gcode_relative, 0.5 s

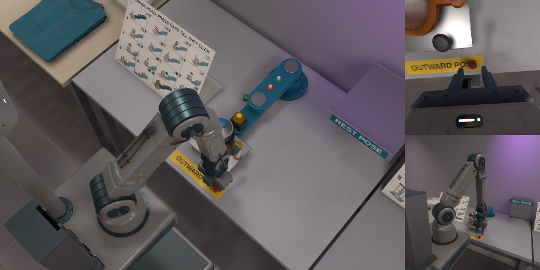R 350 -124 54, -1 0 -100, 1 -100 0, 42. Base. Camera -85 -522 1555, 32 33 -89, 68 -73 -3

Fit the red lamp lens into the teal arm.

G91 G1 X0.5 Y-1.8 Z-35.1
